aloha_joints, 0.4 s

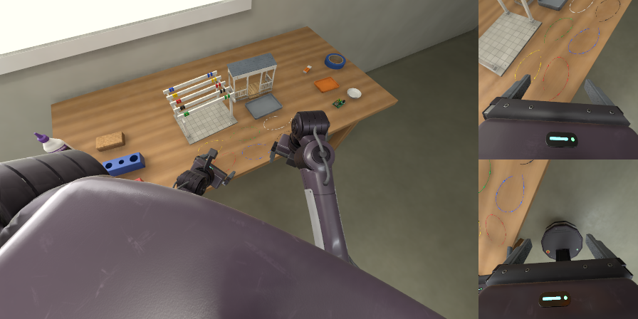R joints 13 -7 -32 97 3 -112 30, 443 10 965, 0 0 -100, 0 -100 0, 110. L joints -43 -1 2 122 0 -34 -13, 380 246 876, 71 4 -71, -12 -98 -17, 110. Torso joints 845. Camera 112 30 1537, 43 21 -88, 44 -90 0
[-0.744, -0.011, 0.038, 2.127, 0.005, -0.594, -0.225, 1.00, 0.230, -0.127, -0.565, 1.686, 0.049, -1.948, 0.531, 1.00, 0.845]

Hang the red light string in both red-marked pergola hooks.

[-0.712, -0.007, 0.048, 2.124, -0.008, -0.673, -0.210, 1.00, 0.230, -0.127, -0.564, 1.685, 0.049, -1.948, 0.531, 1.00, 0.845]
